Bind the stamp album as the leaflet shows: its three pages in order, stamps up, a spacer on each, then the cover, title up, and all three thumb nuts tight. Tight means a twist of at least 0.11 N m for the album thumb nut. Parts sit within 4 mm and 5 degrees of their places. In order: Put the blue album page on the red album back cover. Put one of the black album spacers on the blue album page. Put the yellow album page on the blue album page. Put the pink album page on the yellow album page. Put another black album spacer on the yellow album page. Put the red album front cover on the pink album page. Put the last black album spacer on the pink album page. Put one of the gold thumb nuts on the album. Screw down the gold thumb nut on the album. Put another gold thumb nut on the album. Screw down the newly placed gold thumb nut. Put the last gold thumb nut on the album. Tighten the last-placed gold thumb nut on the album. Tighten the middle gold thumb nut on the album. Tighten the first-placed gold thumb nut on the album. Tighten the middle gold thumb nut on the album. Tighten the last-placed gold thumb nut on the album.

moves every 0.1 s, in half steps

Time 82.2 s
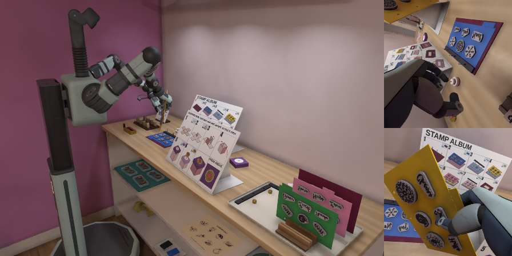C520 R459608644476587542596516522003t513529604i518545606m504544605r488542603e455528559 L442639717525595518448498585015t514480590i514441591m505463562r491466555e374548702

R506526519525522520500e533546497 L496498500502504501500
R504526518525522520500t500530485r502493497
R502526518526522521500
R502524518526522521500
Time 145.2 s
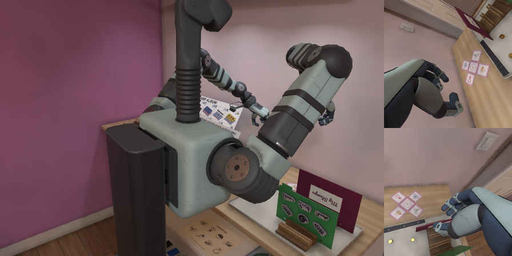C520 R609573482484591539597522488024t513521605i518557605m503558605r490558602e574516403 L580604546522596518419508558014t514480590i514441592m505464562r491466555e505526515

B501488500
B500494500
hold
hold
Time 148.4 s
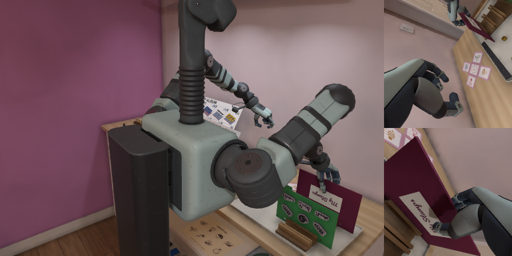C520 R623636471515597480580500561024t513521605i518557605m503558605r490558602e588540417 L581604544522596518419508558014t514480590i514441592m505464562r491466555e507526513

hold
hold
Rt500502500i500498500m500498500r500499500
Rt500506500i500495500m500495500r500495500
hold
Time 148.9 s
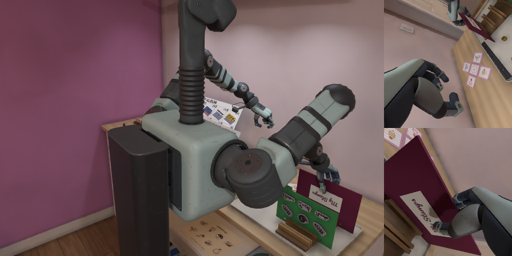C520 R623637471515597480580500561020t513523605i518555605m503556605r490557602e588540417 L581604544522596518419508558014t514480590i514441592m505464562r491466555e507526513

Rt500505500i500495500m500495500r500495500
Rt500505500i500495500m500495500r500495500
Rt500505500i500495500m500495500r500495500
Rt500505500i500495500m500495500r500495500
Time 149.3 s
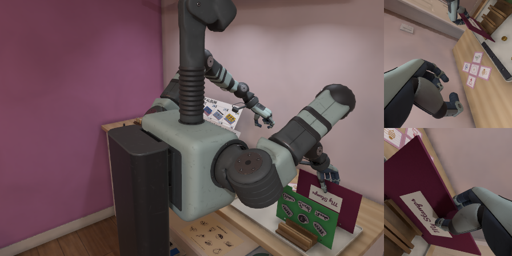C520 R623637471515597480580500561008t513529605i518549605m503550605r490550602e588540417 L581604544522596518419508558014t514480590i514441592m505464562r491466555e507526513

Rt500505500i500495500m500494500r500495500
Rt500506500i500494500m500494500r500495500
Rt500502499i500497499m501499499r500494500
Rt501515494i499493497m501497498r500495499
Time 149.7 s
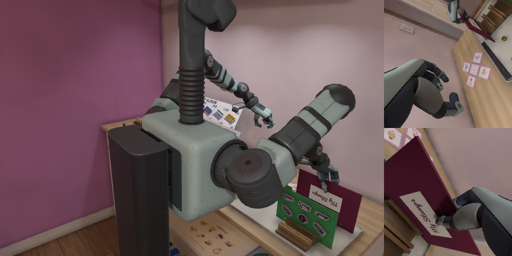C520 R623636471515597480580500561001t513531606i518545606m503545606r490545603e588540417 L581604544522596518419508558014t514480590i514441592m505464562r491466555e507526513

Rt503527486i499487493m501494496
Rt505535480i499485491m500492495r501495498
Rt505533481i499484490r501494497
R498496499t504533481i498482490m501491495
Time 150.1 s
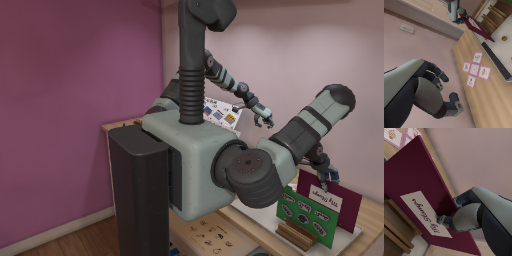C520 R623637471515597480579500561000t513534604i517544605m502545604r489545603e588540417 L581604544522596518419508558014t514480590i514441592m505464562r491466555e507526513

R498480499500500500500i499482491
R499458497m501491496
R499440497
R499426497
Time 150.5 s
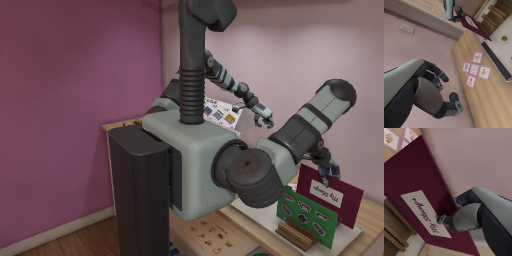C520 R623630471515597480579500561000t513534604i517545605m503544605r489543602e586536415 L581604544522596518419508558014t514480590i514441592m505464562r491466555e507526513

R497408497
R496396498t503531482i498479489r501497499 L500500496500498500500
R496390498 L510510487498490499500
R495390496e477458468 L523522477494478499500
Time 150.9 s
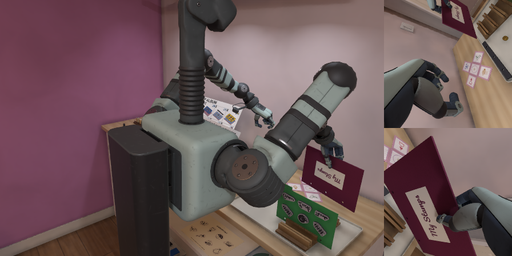C520 R623609472515597480579500561000t514535604i518546606m503544604r490542602e581525409 L582604543522596518417508556014t514480590i514441592m505464562r491466555e508525512

R479402482503498503500 L537536464490466498500
R459418468504496506500 L546548454488456497500
R436438455503496508500 L549560447486450498500
R420448448503498508500 L545570445486446498500
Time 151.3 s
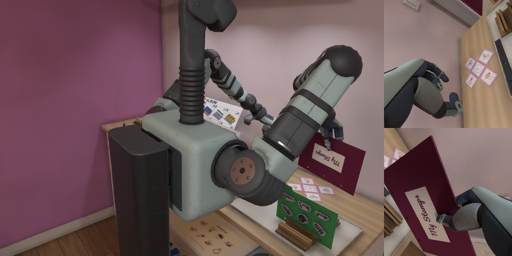C520 R615592466513598482578502563000t514535604i518546606m503544604r490542602e576515398 L591614534518597515405513528014t514480590i514441592m505464562r491466555e515527506

R417448445501500503500 L538576447485444500500
R423442446498500499500 L534578447486446503500
R432440445497502497500e460470450 L527580446486446503500
R441442449496504494500e475482457 L524580445487446505500
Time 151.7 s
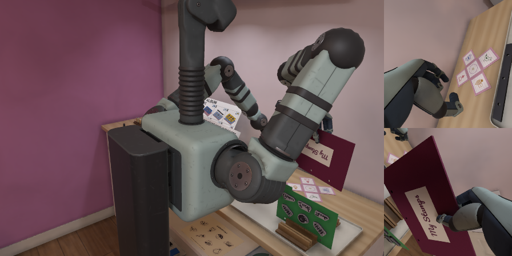C520 R599580455513598482578501563000t514535604i518546606m503544604r490542602e567507385 L598631523511599510402512487014t514480590i514441592m505464562r491466555e526533498

R456454460496504494500e485490470 L517578444485446509500
R471466472497504497500 L515574445485446511500
R484482487t501531483 L509570449486450513500e539560480
L504564456488456512500e529562499
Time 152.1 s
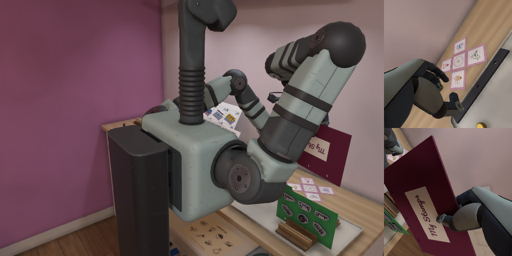C520 R593573448515597480579500561000t514535604i518546606m503544604r490542602e563505379 L601647511500600501413501451014t514480590i514441592m505464562r491466555e536543491

L500552474492470509500e517554512
L498540488496486505500e512542507
L497522497499494502500
L495506496500498500500
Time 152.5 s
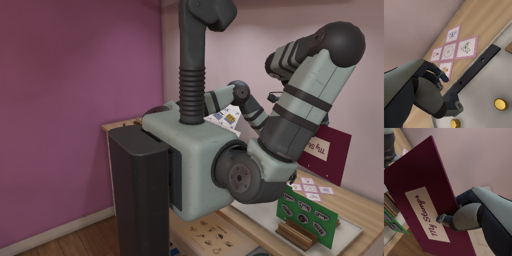C520 R593573449515597480579500561000t514534604i518546606m503544604r490542602e563505380 L602656508496600497421495439014t514480590i514441592m505464562r491466555e539552492

L496498498
hold
hold
hold
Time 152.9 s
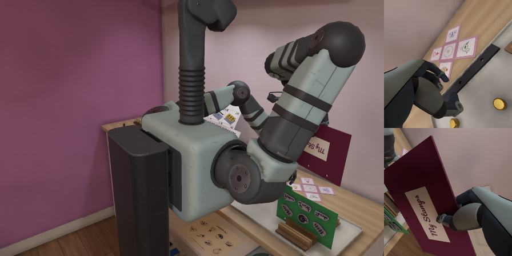C520 R593573449515597480579500561000t514534604i518546606m503544604r490542602e563505380 L601656507496600497421495439014t514480590i514441592m505464562r491466555e539552492

R497498501
L497498503
R496498500 L497498503
hold
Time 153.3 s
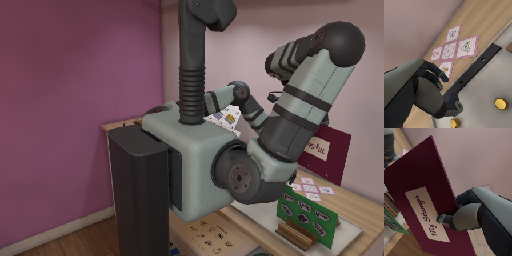C520 R593573449515597480579500561000t514534604i518546606m503544604r490542602e563505380 L601656508496600497421495439014t514480590i514441592m505464562r491466555e539552492

hold
hold
L500520500
Rt500531482i498478488 L502540501
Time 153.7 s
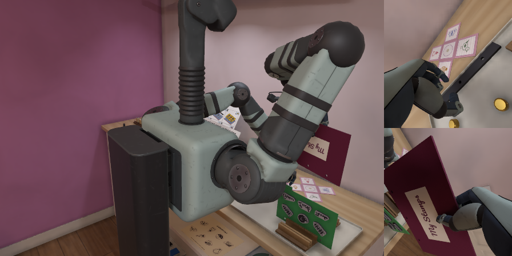C520 R593573449515597480579500561000t514534604i518546606m503544604r490542602e563505380 L602659508496600497421495439014t514480590i514441592m505464562r491466555e539553492

L504548502500502500500
L504544502
L500536500
L494524498
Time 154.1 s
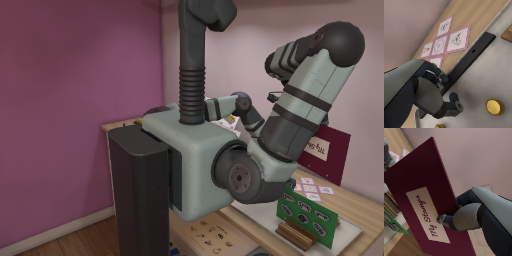C520 R593573449515597480579500561000t513535604i517546606m503544604r490542602e563505380 L602668508496600497421495439014t514480590i514441592m505464562r491466555e541562492

L488510497
L482504497
L478504495
L478504491
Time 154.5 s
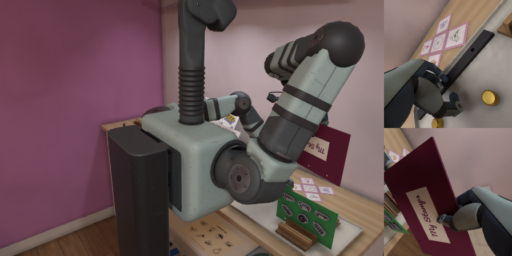C520 R593573449515597480579500561000t513535604i517546606m503544604r490542602e563505380 L600669508496600497421496439014t514480590i514442591m505464562r491466555e541562493

L477502488
L478502486
L478502486
L479502487i499499502
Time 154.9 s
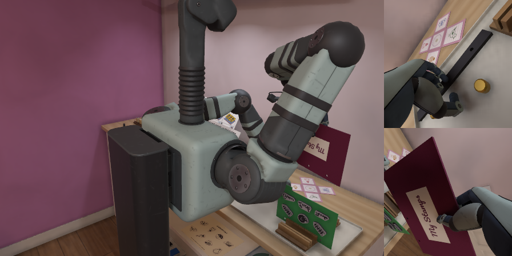C520 R593573449515597480579500561000t513535604i517546606m503544604r490542602e563505380 L596669505496600497421495439014t514480590i514442591m505464562r491466555e541560493

L484502491
hold
hold
hold
Rt500530483i499478488 L500492500500498500500
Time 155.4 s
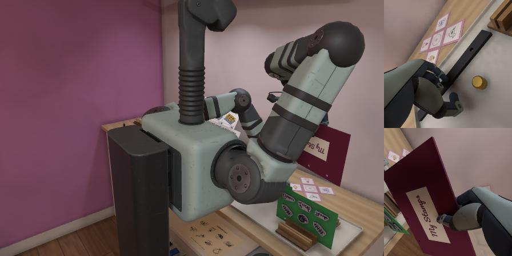C520 R593573449515597480579500561000t513535604i517546606m503544604r490542602e563505380 L595668505497600497421496439015t514480590i514441592m505464562r491466555e541559492

L507484505503496497500
L519488512506494492500e500510504
L524500515509492489500i500501499e502530512
L515516511
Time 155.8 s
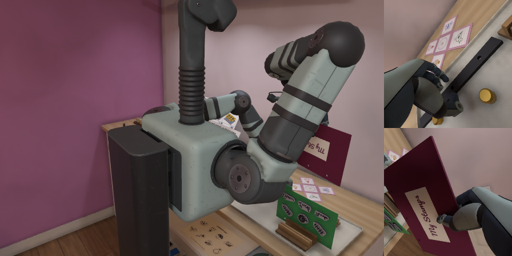C520 R593573449515597480579500561000t513534604i518545606m503544604r490542602e563505380 L600668507502600502424503435015t514480590i514441592m505464562r491466555e541561493

L504522506502496496500
L499516502
hold
L496500498t500500501
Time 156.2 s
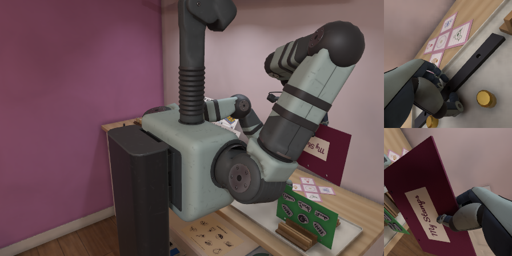C520 R593573449515597480579500561000t513534604i518545606m503544604r490542602e563505380 L600670508503600502424503435014t514480590i514442591m505464562r491466555e541564493

hold
Lt500499501i500502500
L497502501499500502500t501496500i501505500
L497502501498500504500
Lt501496500i501505500
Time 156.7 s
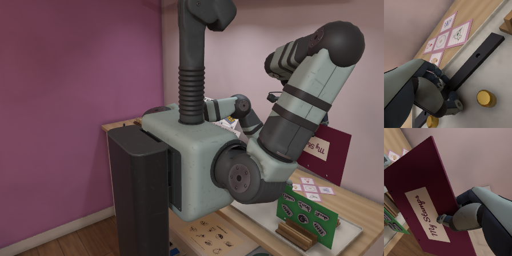C520 R593573449515597480579500561000t513534604i518545606m503544604r490542602e563505380 L600670508502600501424502435010t514477590i515445591m505464562r491466555e541564494

Li500505500
L496502498t500500499i500502500
L496500498t500496498i501505498m500500498r500500498
L494484498501500498500t501492497i502508496m500500497
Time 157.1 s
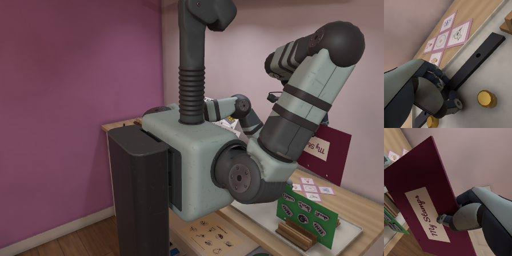C520 R593573449515597480579500561000t513534604i518545606m503544604r490542602e563505380 L600670508501600501424502435008t514476590i515447591m505464561r491466554e541564494

L493462501t501491497r500500497
L485442515t501489496i501510495m500500497
L474430530501502498500r500500498
L474416537497502497500m500500497r500500498
